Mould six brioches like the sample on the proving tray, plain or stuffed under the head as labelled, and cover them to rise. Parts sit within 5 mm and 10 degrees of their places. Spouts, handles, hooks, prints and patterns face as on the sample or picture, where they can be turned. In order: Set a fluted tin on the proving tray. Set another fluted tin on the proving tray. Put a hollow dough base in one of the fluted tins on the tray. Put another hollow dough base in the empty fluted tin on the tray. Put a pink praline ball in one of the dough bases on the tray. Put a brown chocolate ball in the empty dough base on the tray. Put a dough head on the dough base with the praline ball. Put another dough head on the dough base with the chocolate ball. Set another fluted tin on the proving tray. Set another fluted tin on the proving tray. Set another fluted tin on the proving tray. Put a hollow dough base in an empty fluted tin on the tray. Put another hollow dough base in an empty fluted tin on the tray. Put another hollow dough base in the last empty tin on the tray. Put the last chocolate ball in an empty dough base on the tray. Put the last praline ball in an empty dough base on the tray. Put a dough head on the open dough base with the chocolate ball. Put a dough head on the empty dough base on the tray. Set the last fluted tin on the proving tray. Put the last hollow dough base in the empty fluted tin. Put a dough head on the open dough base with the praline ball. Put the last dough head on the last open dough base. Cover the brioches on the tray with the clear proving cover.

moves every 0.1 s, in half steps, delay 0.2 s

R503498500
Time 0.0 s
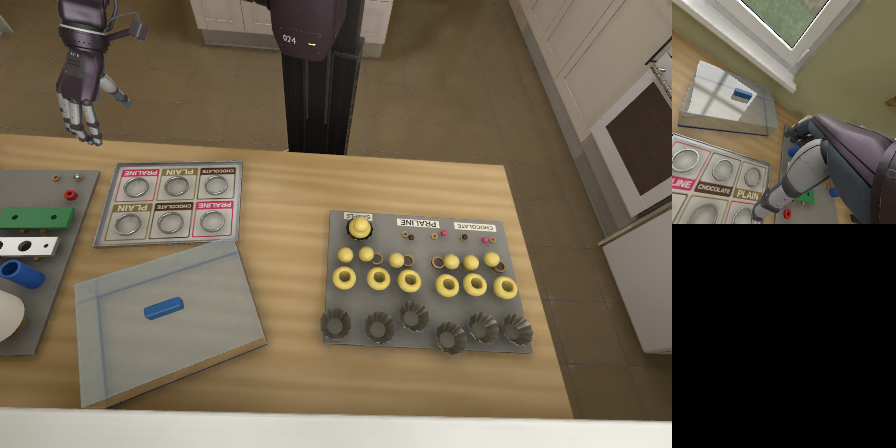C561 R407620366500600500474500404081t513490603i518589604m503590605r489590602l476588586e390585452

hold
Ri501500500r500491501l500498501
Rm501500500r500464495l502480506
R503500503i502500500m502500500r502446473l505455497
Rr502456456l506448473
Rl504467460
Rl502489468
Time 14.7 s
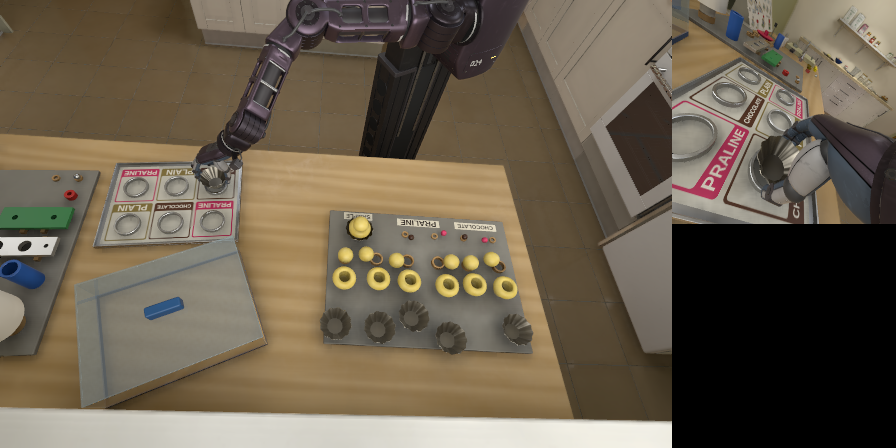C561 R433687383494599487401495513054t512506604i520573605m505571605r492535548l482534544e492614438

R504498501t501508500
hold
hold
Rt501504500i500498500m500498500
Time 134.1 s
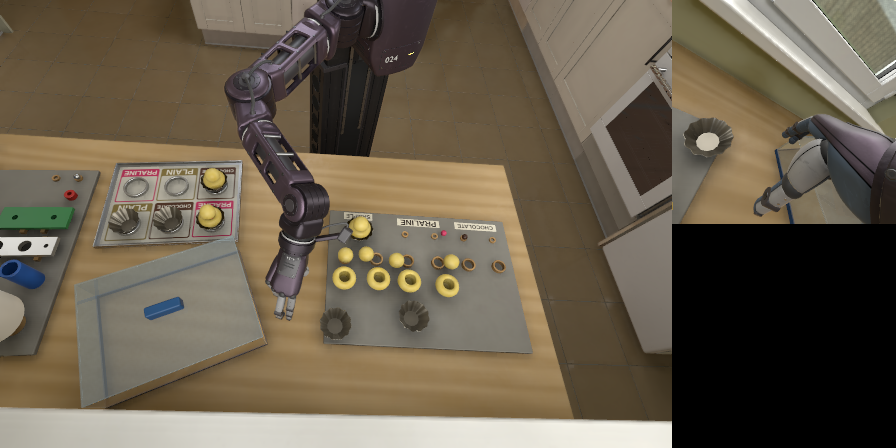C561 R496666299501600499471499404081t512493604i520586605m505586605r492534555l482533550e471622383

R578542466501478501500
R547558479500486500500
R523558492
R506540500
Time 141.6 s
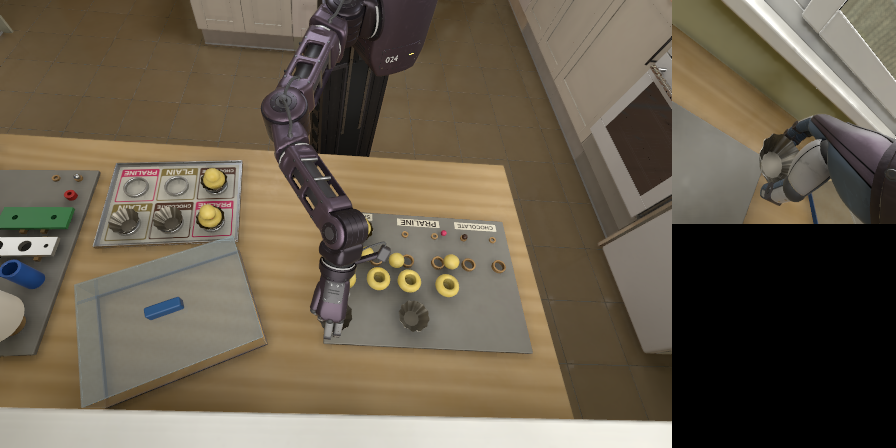C561 R508667295500600500479500402054t513506604i520573605m505572605r492534551l482533546e479622379

R402494571500528500500
R400498572500526500500
R400498572501526501500
R402500571501528501500
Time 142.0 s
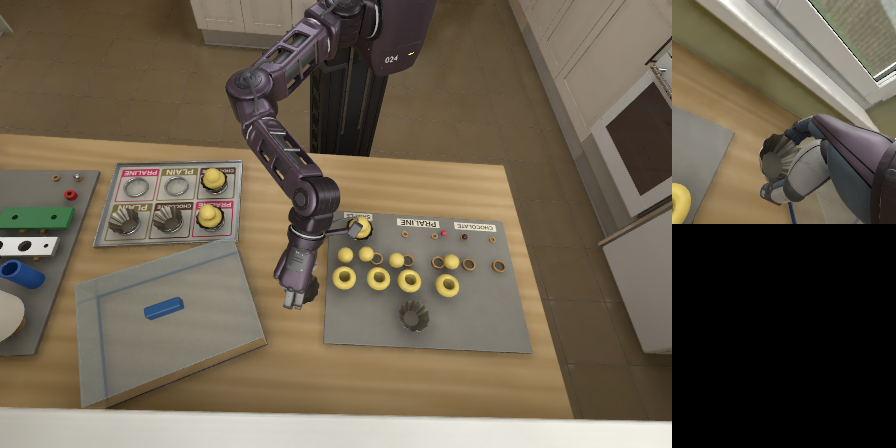C561 R489663307500600499462499408054t513506604i520573605m505572605r492533549l482533544e462620390

R403500570503528500500r500501499l500501500
R402500571501528499500
R400498569500528500500
R403498570500528500500
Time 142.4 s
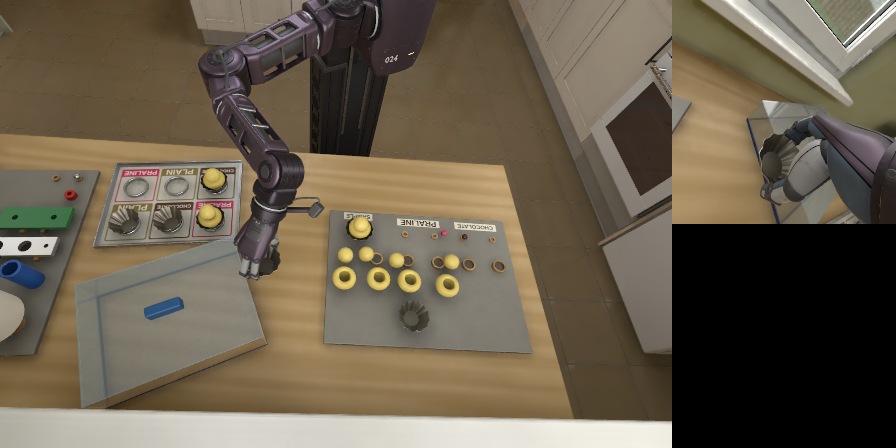C561 R470663321500600500445500416054t513506604i520573605m505572605r492534549l482533544e449618403

R403498570501526501500
R403498570501526501500r500501499l500501499
R404498568501528501500e469490566
R402500568500528500500e477486562
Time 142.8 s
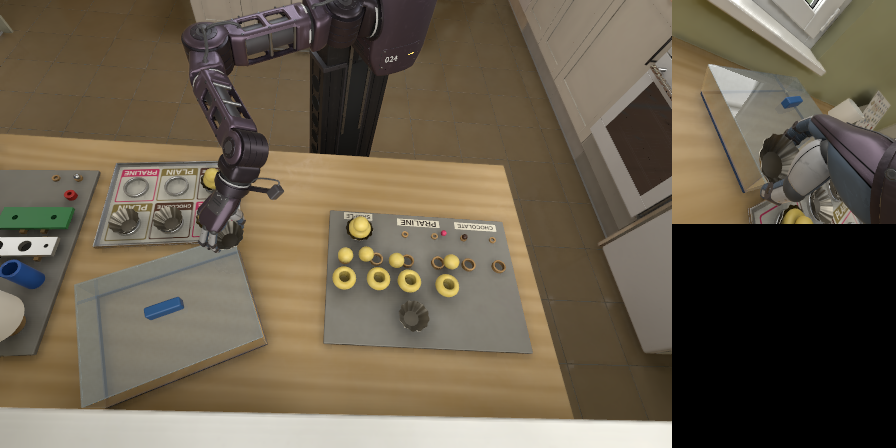C561 R450663334500600500431500428054t513506604i520573605m505572605r492534549l482534544e441614417

R402500568501528499500e481472563
R403500570500528500500e487460555
R403498570501528501500e489470552
R404496568501528501500
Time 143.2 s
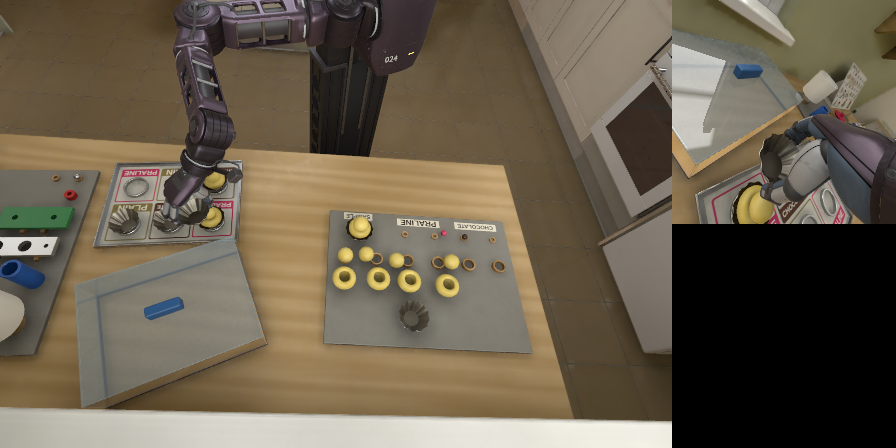C561 R430663348501600500418500442054t513506604i520573605m505572605r492535548l482535543e437609430

R404498568500526500500
R403498567500526500500
R404500568501528501500e497494534
R403500567501528501500e497504528
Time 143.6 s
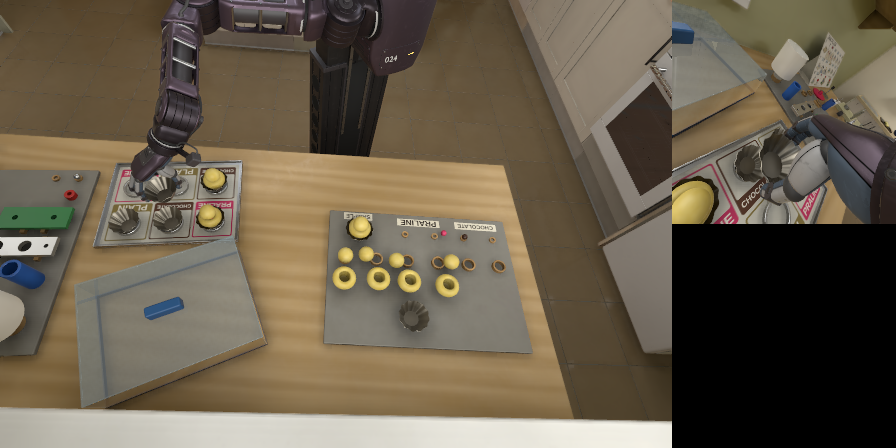C561 R410663361501600500409500459054t513506604i520573605m505572605r492535548l482535543e435605439

R407512565500528500500
R410530563500528500500
R431552550501524501500
R461574526500518503500
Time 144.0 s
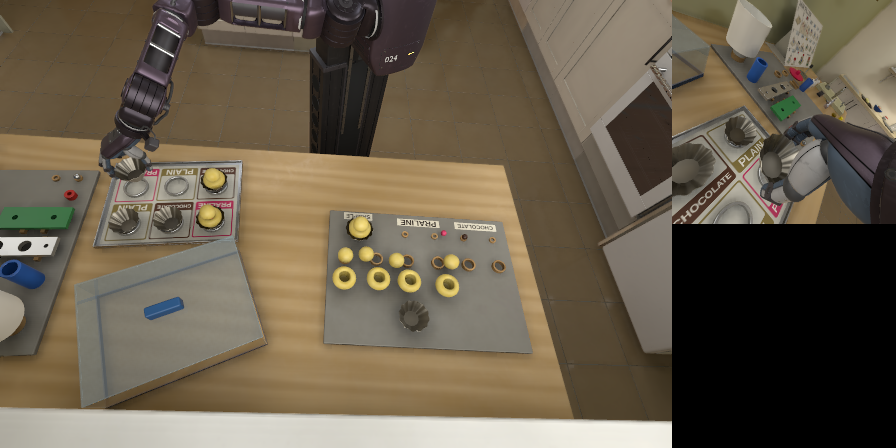C561 R391665374501600500403501477054t513506604i520573605m505572605r492535548l482535543e435606444

R489578508500510503500
R500564500e500526477
R503538500
R503516500
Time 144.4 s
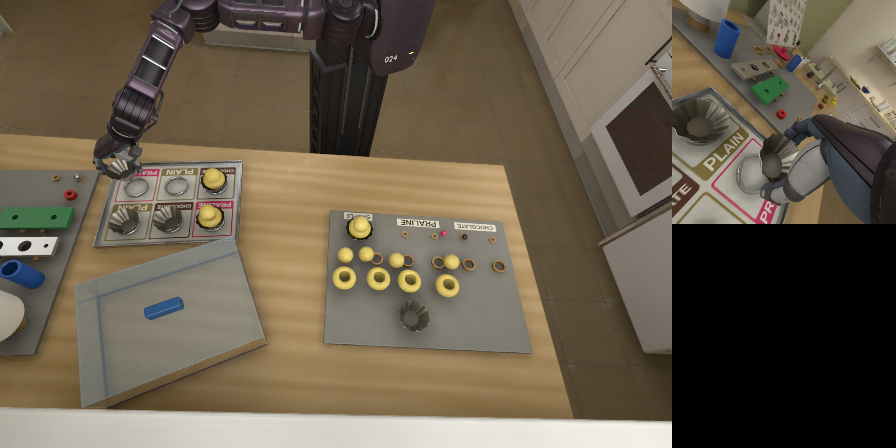C561 R383679379500600500401500487054t513506604i520573605m505572605r492535548l482535543e435610440

hold
hold
hold
hold
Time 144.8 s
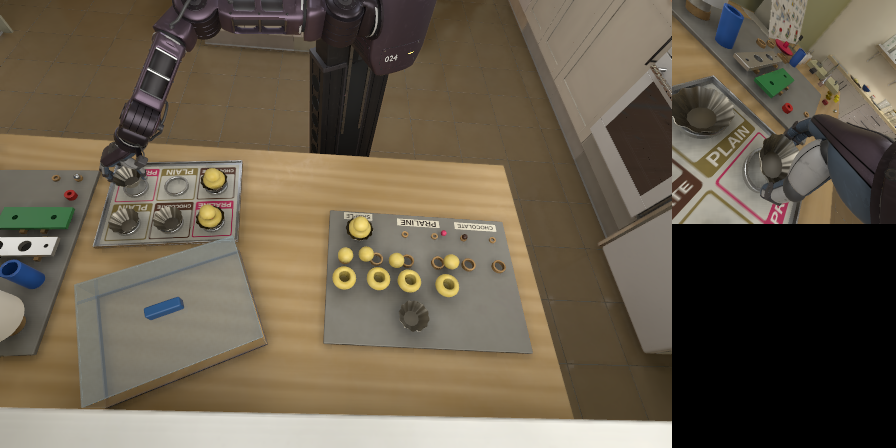C561 R383682379500600500401500487054t513506604i520573605m505572605r492535548l482535543e435611439

R504498499
R506500497
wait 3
R503512500
R503528500
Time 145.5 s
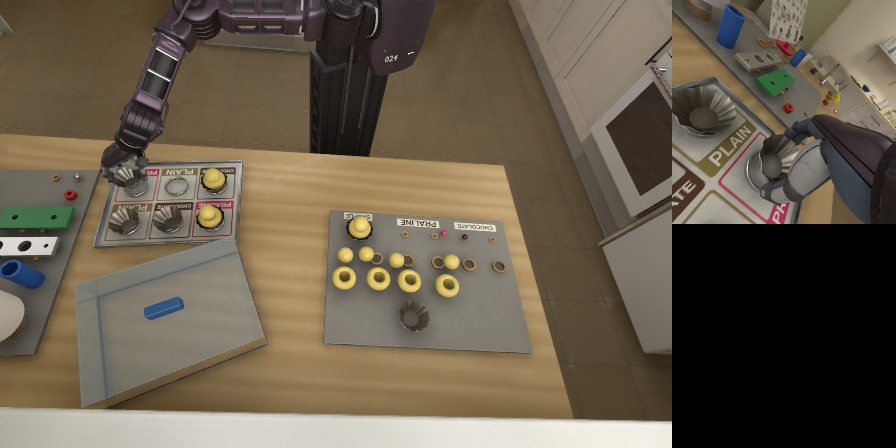C561 R384682379500600500401500487054t513506604i520573605m505572605r492535548l482535543e435611439

R503532500
R501526499
R503512500
hold
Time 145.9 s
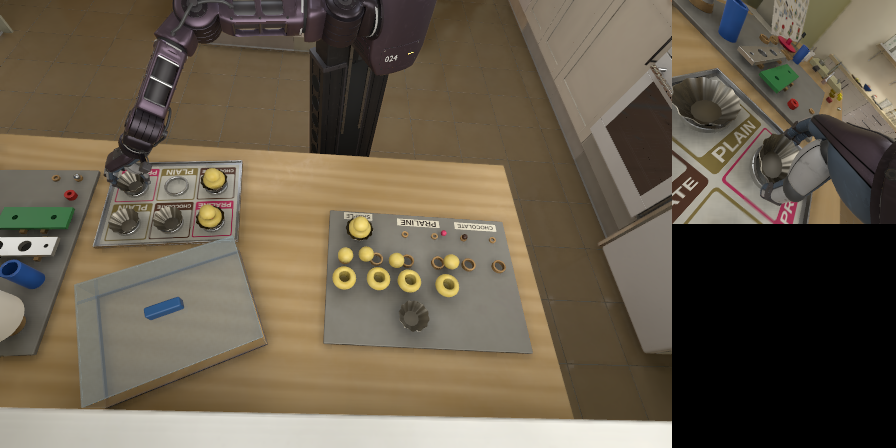C561 R383688379500600500401500487054t513506604i520573605m505572605r492535548l482535543e435613436

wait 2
Rt501506500i499497500m500497500
Rt500502500i500499500m500499500
Rt500499500i500501500m500501500
Rt500497500i500503500m500503500
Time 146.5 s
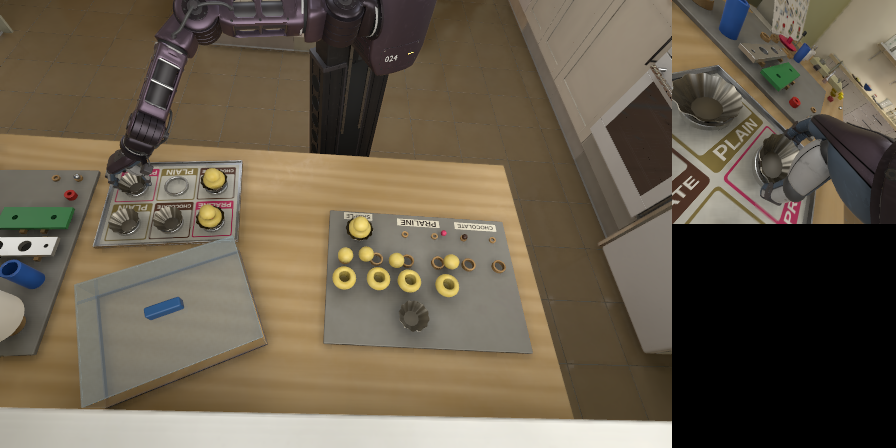C561 R383688379500600500401500487055t513505604i520574605m505572605r492535548l482535543e435613436

Rt500495500i500505500m500505500
Rt500487500i500513500m500513500r500498502l500500502
Rt500489500i500510500m500511500r500499505l500500503
Rt500494500i500505500l500499503
R503494500r500500503l500499502
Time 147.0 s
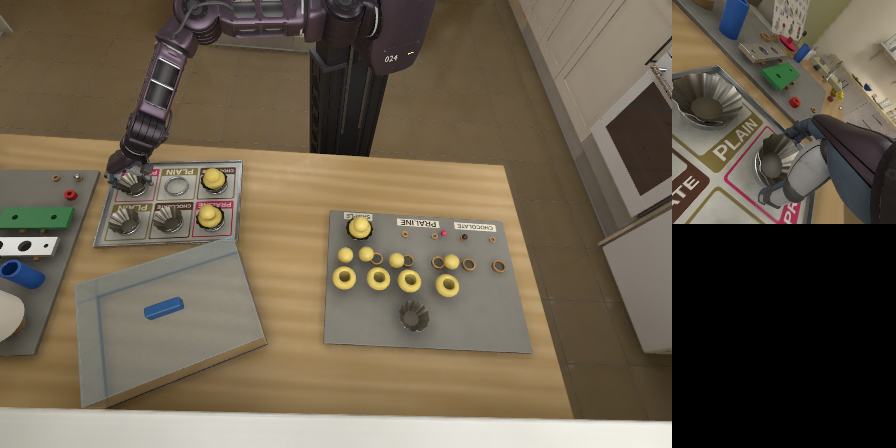C561 R384688379500600500401500487075t512496605i520585605m505581605r492534549l482535544e435613436

R503466500500498500500r500500502l501498503
R504434499500492500500r500500502
R514406497500480500500l500500501e497474545
R530396488500468500500r500500502l500500501e498474549
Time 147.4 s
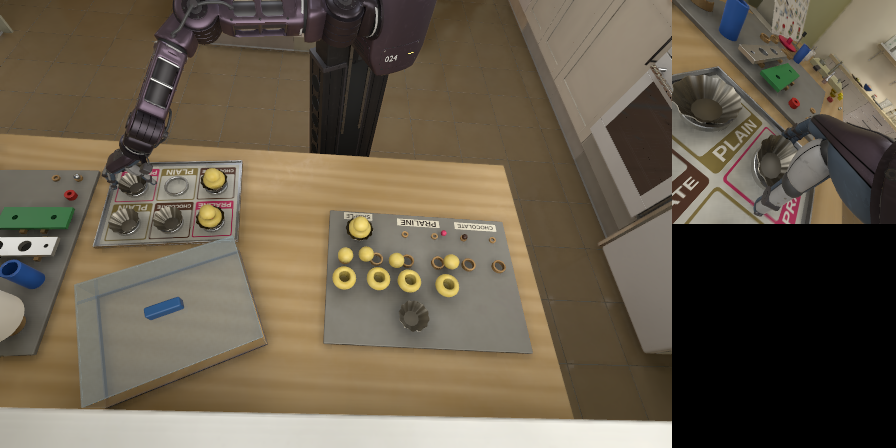C561 R384685379500600500401500486080t513493604i520586605m505586605r492534553l482533548e435611439

R560416472500460500500l500500501
R588448459500458500500
R608478450500456500500
R614492448500456500500
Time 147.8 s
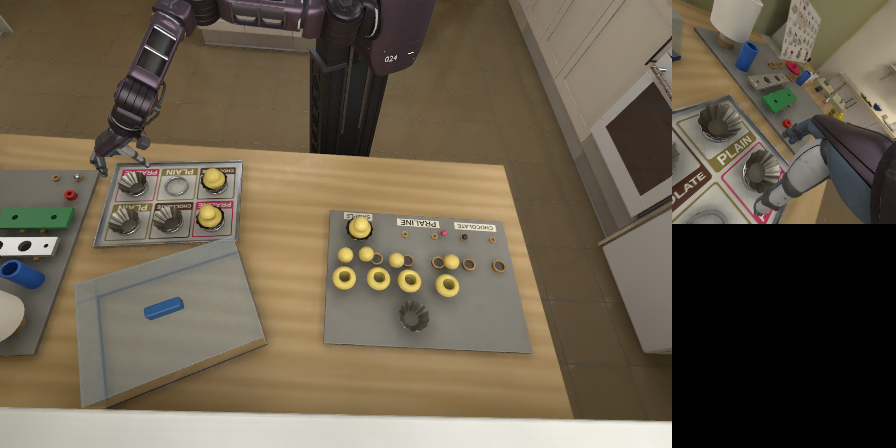C561 R391667376500600500406500465080t513493604i520586605m505586605r492534555l482533549e435605447

R614498448500458500500e500502489
R615500449500458497500e499512482
R617500448500458497500
R617500451500456500500
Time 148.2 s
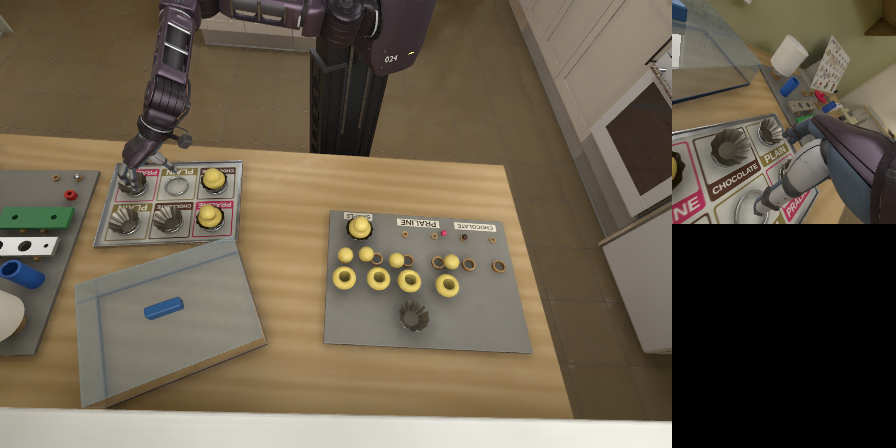C561 R413666366499600500420499440080t513493604i520586605m505586605r492534556l482533550e435605446

R618500452500456500500
R618500452500458500500
R617500453501458499500
R615500455500458500500e506520452
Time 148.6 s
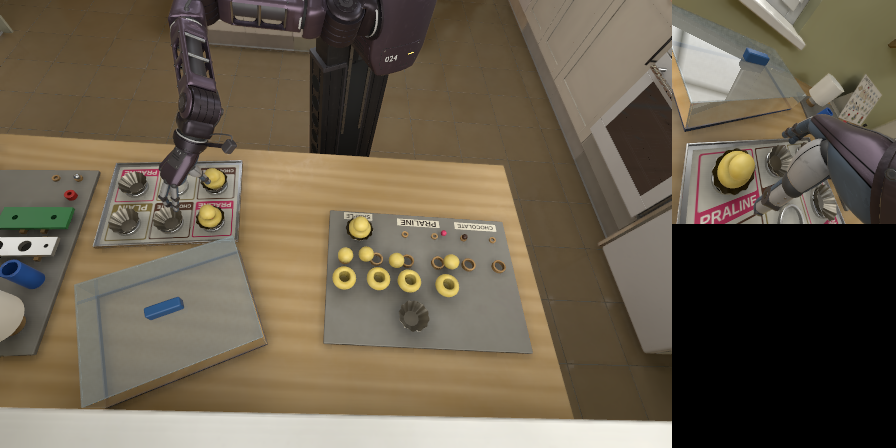C561 R435666356500600500441500419080t513493604i520586605m505586605r492534556l482533550e435606439

R615498458499458499500e509522449
R617498456499458499500e512524444
R618498458500458500500
R619500459500458500500
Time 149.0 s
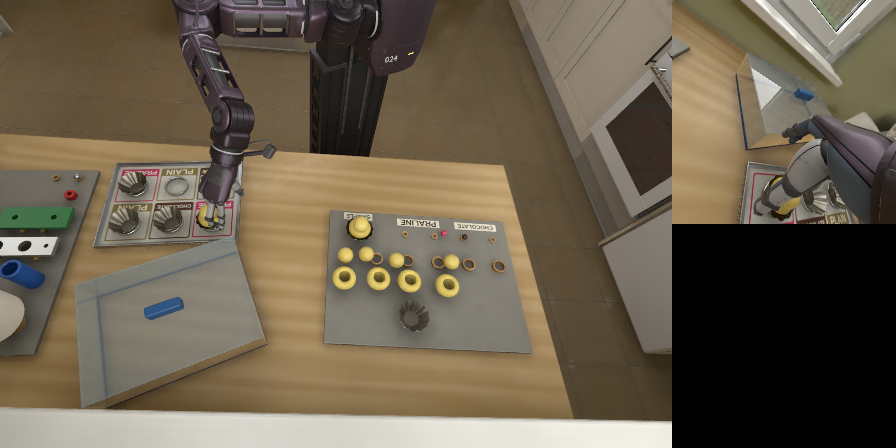C561 R458666347500600500467500406080t513493604i520586605m505586605r492534556l482533550e437610428

R616500462500458500500
R618500460500458497500
R619500462500462497500
R619500462500470500500
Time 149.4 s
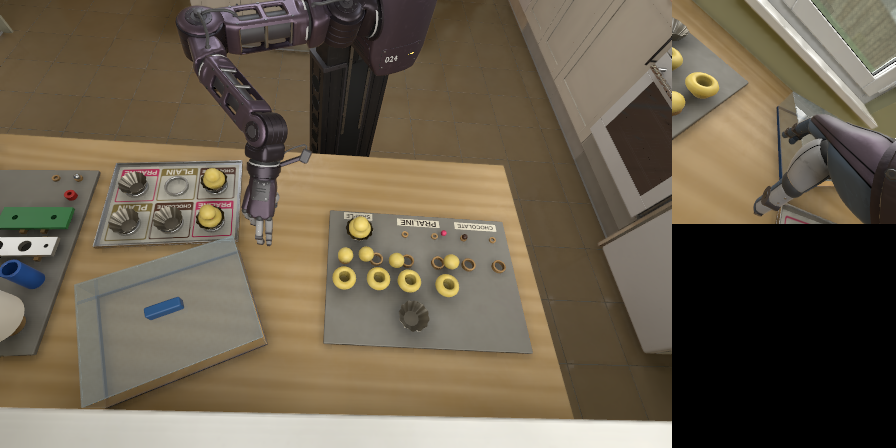C561 R481666339499600500495500400080t513493604i520586605m505586605r492534556l482533550e442614415

R619498465500482500500
R622498465
R621498466
R621500466e582522423
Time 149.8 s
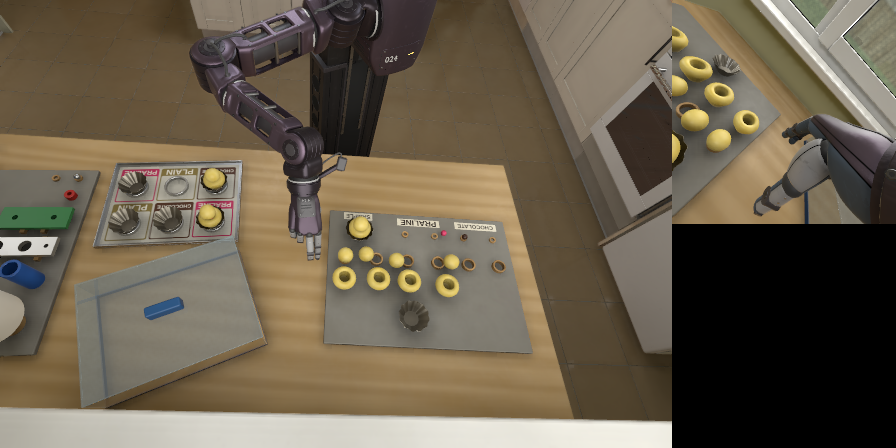C561 R501666333500600501512501401080t513493604i520586605m505586605r492534556l482533550e450619403

R621500469e587516429
R621500469e591512436
R621498472e598500440
R622498473e600482447
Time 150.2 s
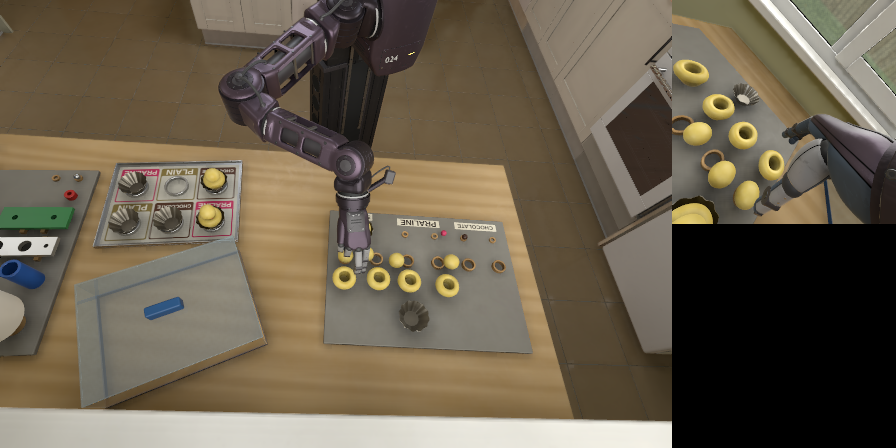C561 R525666326500600501513501401080t513493604i520586605m505586605r492534556l482533550e466624387

R621498475e605470453
R621498475e611476462
R621498475
R618504477
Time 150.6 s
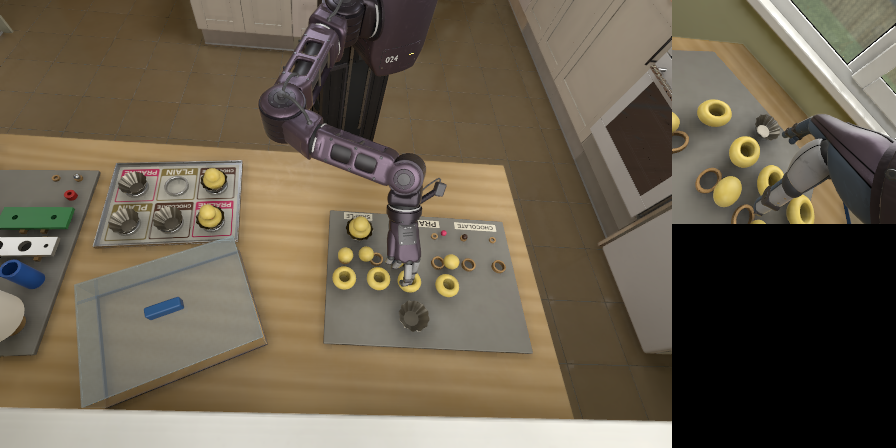C561 R552666319500600501513501401080t513493604i520586605m505586605r492534556l482533550e492620375

R602522481
R579540487
R545548492
R517544497
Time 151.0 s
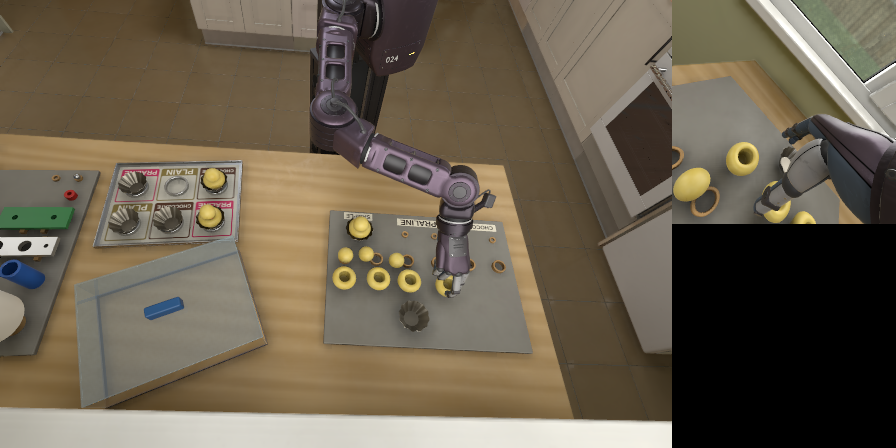C561 R573668314500600501513501401080t513493604i520586605m505586605r492534556l482533550e513622372

R501528501
hold
hold
R500500503
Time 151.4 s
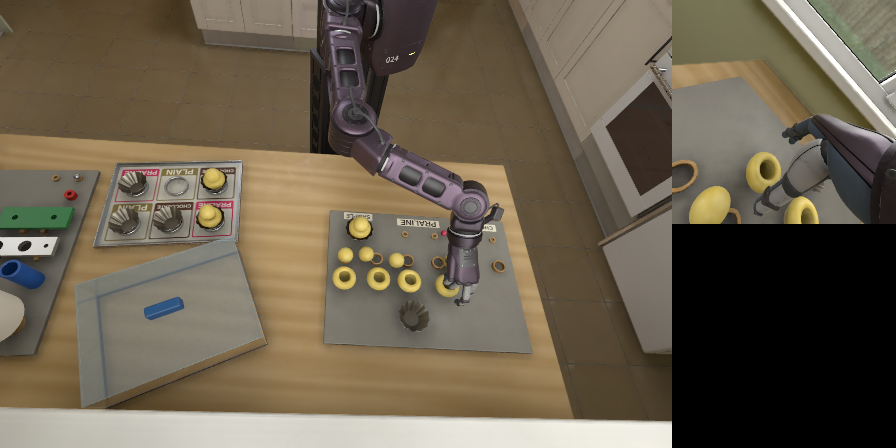C561 R577676313500600501513501401080t513493604i520586605m505586605r492534556l482533550e516625373

hold
hold
R500498503
R499498504
hold
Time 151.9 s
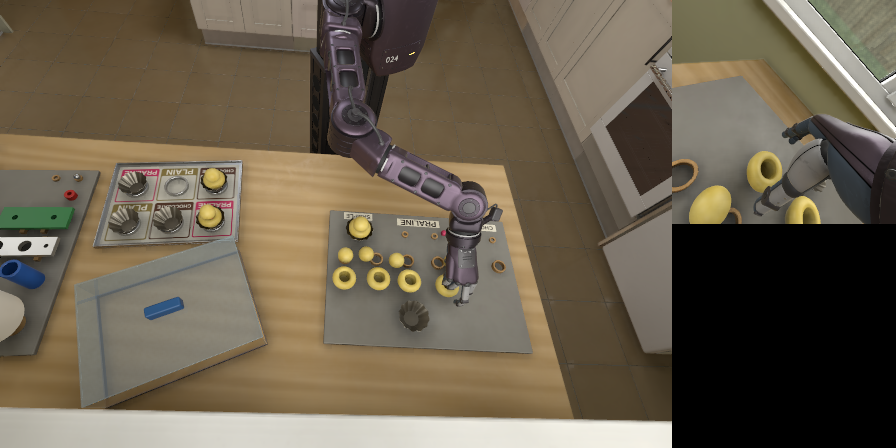C561 R577676314500600501513501401080t513493604i520586605m505586605r492534556l482533550e516625373

R499498504
hold
hold
hold
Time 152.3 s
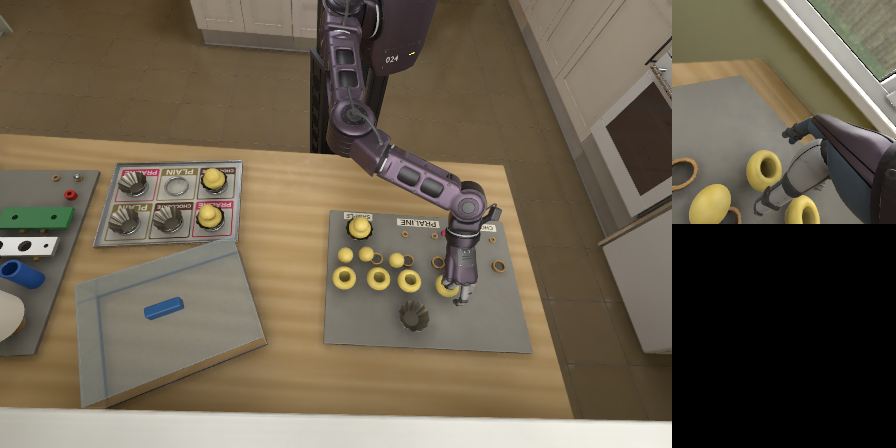C561 R577676314500600501513501401080t513493604i520586605m505586605r492534556l482533550e516625373

R500516503t500506500i500496500m500495500
R501534501
R503542503i500497500m500495500
R503536503t500501500i500498500m500499500
R500522503t500505500i500498500m500497500r500500499
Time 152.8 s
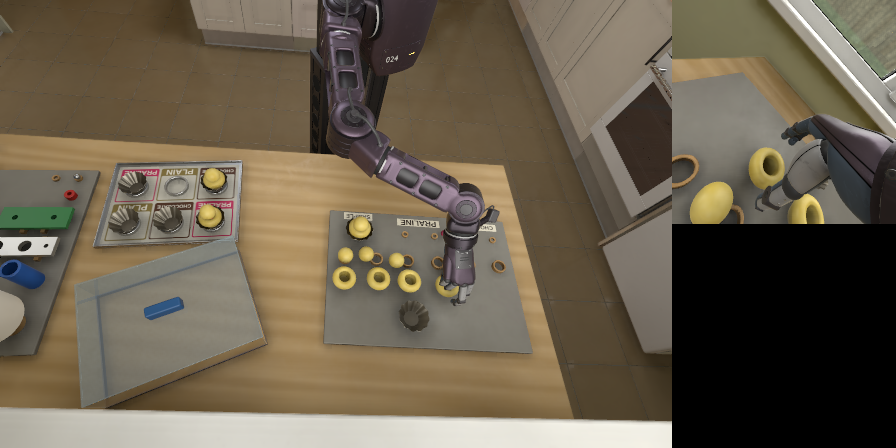C561 R577680314500600501513501401071t513499605i520582606m505581605r492534556l482533550e516628373

Rt500501500i500497500m500499500r499500500
Rt500505500i500499500m500497500r500500499
Rt500498500m501500500r500500501
hold
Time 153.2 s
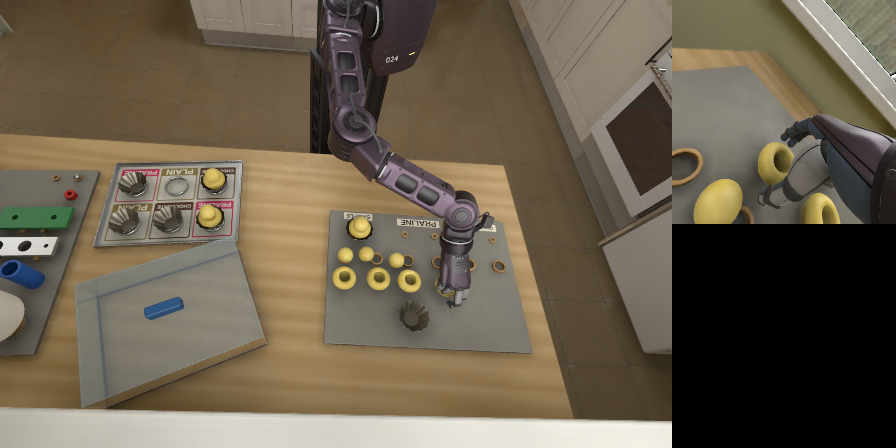C561 R577684314500600501513501401064t513502605i520580606m505578605r492534555l482533550e517629373

Rt500511500i500489500m500488500
Rt500512500
Ri500490500m500489500
Rt500497500m500501500
Rt500502500i500501500m500499500r500500499
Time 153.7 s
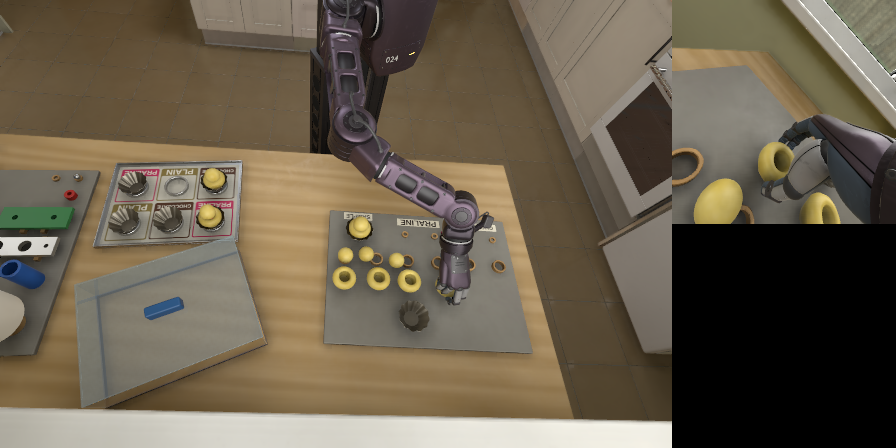C561 R577684314500600501513501401049t513508605i520570606m505570605r492534556l482533550e517629373

Rt500508499i499500499m500497499r500500497l500500498
R500496503
R500488503i500496499m500495499l501500498
R501472501t500507500i500495500m500494499r500500498l501501498
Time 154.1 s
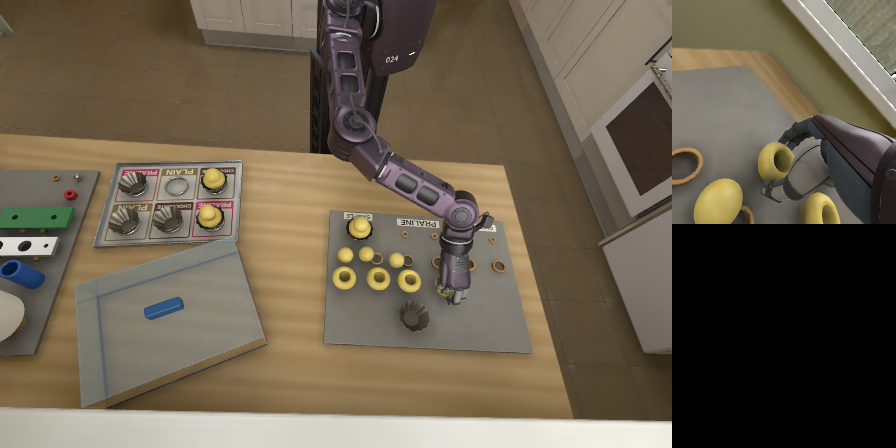C561 R577684314500600501513501401048t513510604i520571605m505570605r492534554l482533548e517629373

R503452503i500495500m500493499r500500498
R496426504r500500498l500500498
R484404507
R462404512t500508499m500496500r500500498l500500498
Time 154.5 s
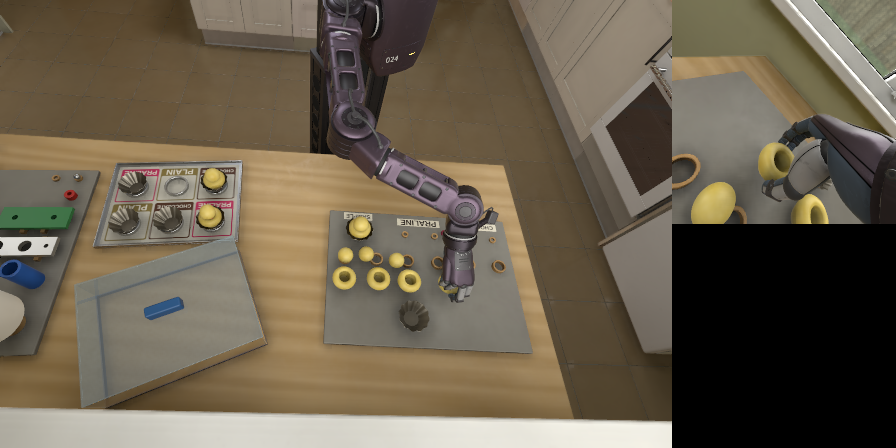C561 R577678314500600501513501401046t513510605i520568605m505568605r492534552l483534546e516627373

R428426520e417452500
R398458527e394464511
R385482531e382480520
R381496532r500501499l500501499
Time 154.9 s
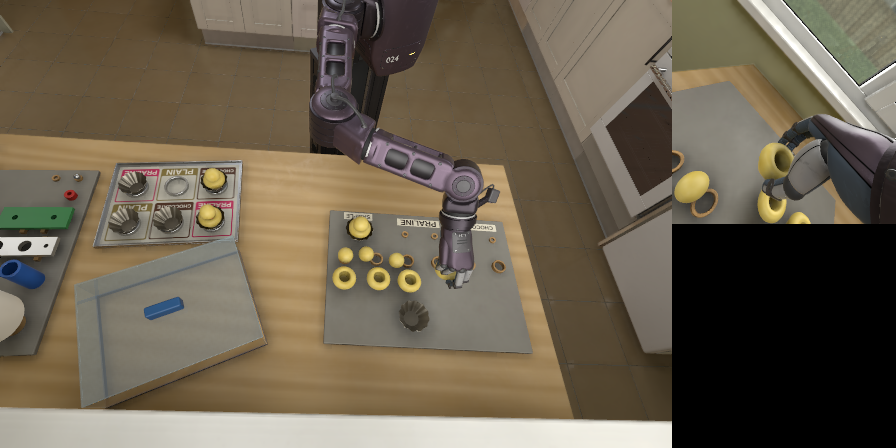C561 R564661317500600500513500401044t513511604i520568605m505568605r492534550l482534544e501616373

R382498531
R382500531
R382500531
R382500531500506500500t500507500i500496500m500494499r499501499
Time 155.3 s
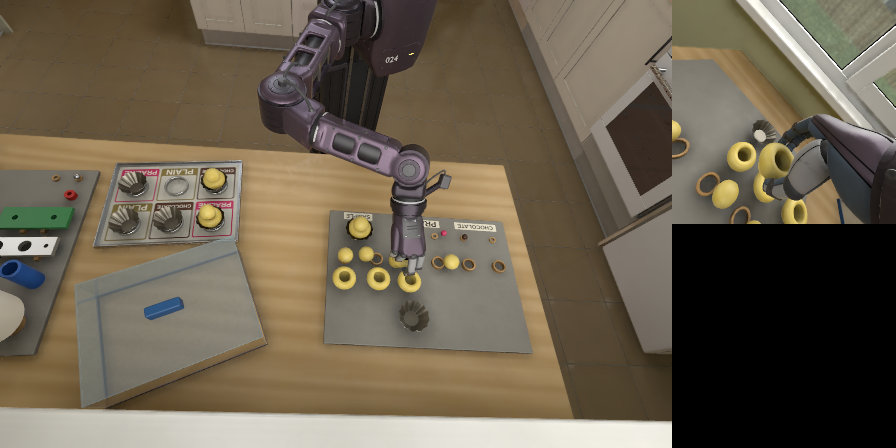C561 R541661322500600500513500401043t513512604i520568605m505567605r492534549l482535544e478616380

R384498532500514500500
R384498532501522501500
R385498531501528501500
R384500530501532501500
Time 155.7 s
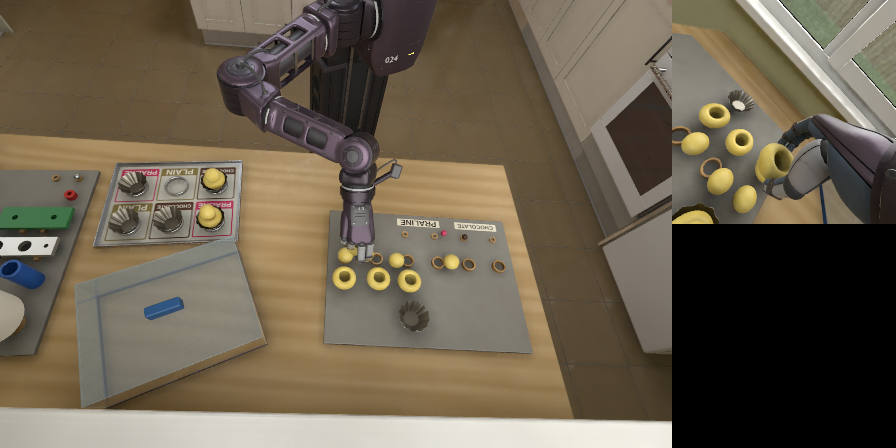C561 R517661328501600500505500400042t513511605i520567605m506566605r491535548l482535543e460616391

R384500530500532500500
R382500531500532500500
R382498531499532501500
R384498530500530503500
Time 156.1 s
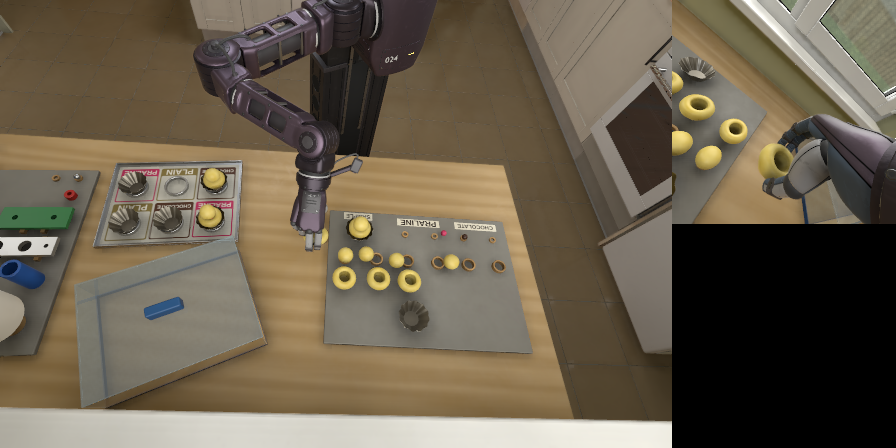C561 R494661334501600500483500401042t513512605i520566605m506566605r491535548l482535543e448616405

R386498530501530501500
R385498531501532501500
R384498530500532500500
R384498530500532500500
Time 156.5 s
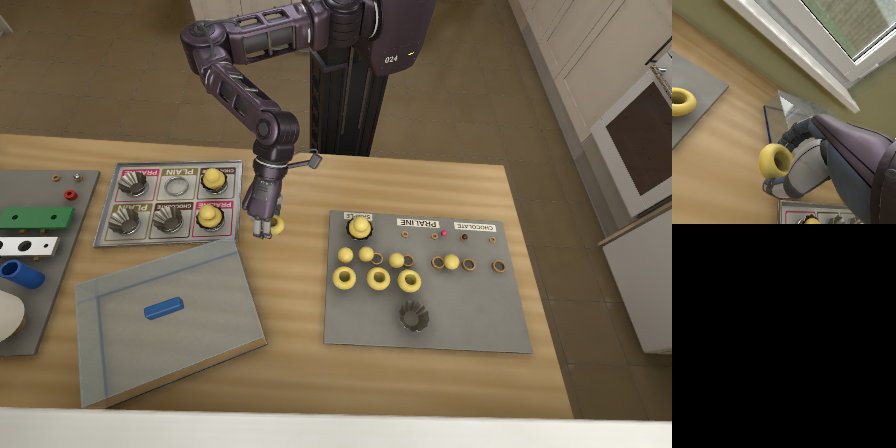C561 R471661339500600500463500407042t513512605i520566605m506566605r491535548l482535543e441616418

R385498528500532500500e481502552
R385500528501532501500e482504548
R385500528501530501500e491498542
R386500530500530503500t500507499i500498500l500500501e491494537
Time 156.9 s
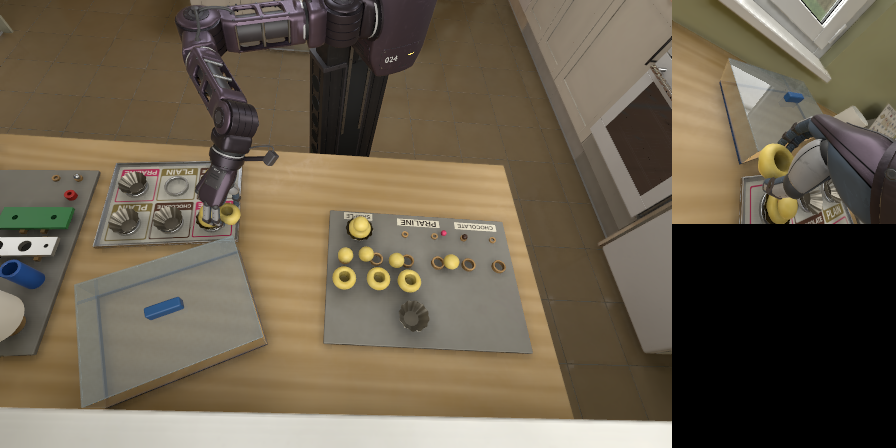C561 R447661345501600500444500417041t513512605i520566605m506566605r491535548l482535543e437616429

R384498530499532501500r500500501e493498532
R386504530499532501500
R388518528500532500500t500506499
R411540523501530501500m499496499
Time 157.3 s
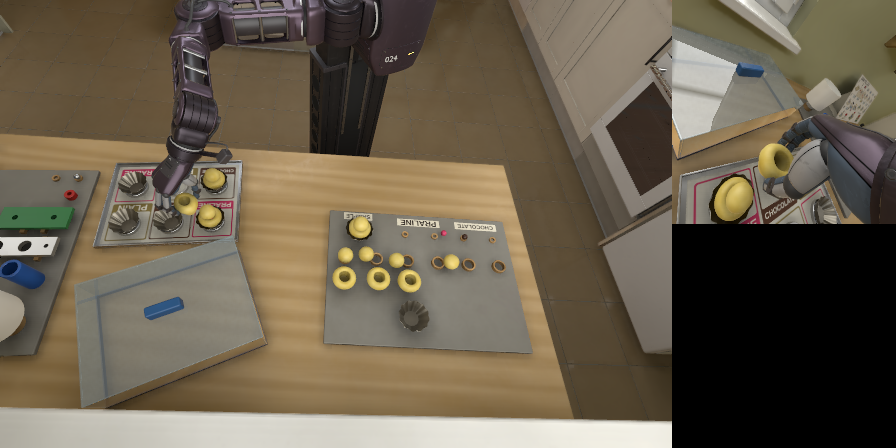C561 R424661350501600500427500431041t513512605i520566605m506566605r491535549l482535544e435616435

R443566513501528501500t500505499
R477574505500524503500
R496562501499518501500e503510480
R501538501499510501500e502508484
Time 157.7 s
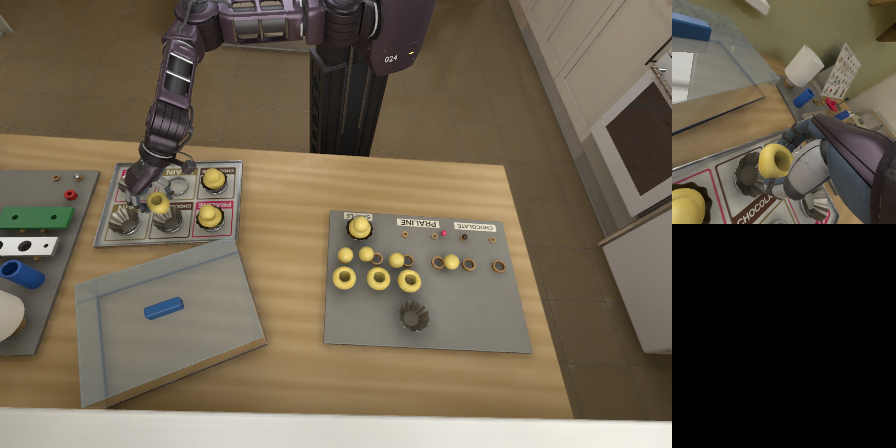C561 R411672354500600500416501446041t513512604i520566605m505566605r491535549l482535544e436616434

R503516500t499507500e502506490
Re500500494
hold
Rt500507499
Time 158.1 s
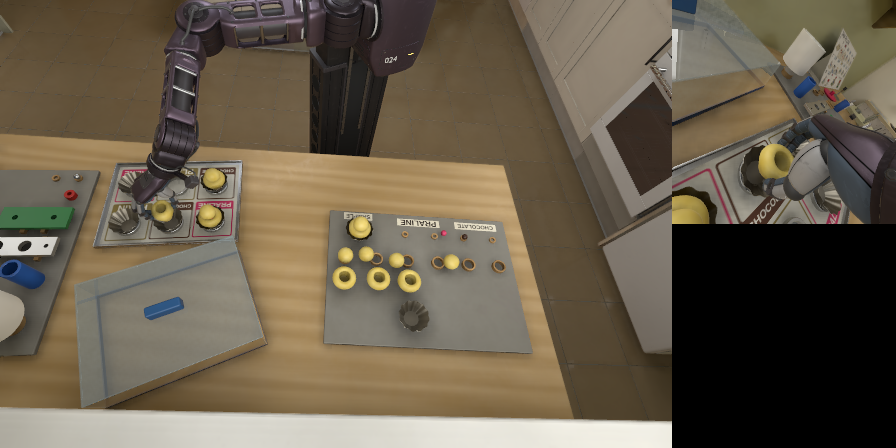C561 R410678354500600500413500450041t512512605i520566605m505566605r491535549l482535544e436617432

hold
hold
R504500499t500506500
Rt500505500
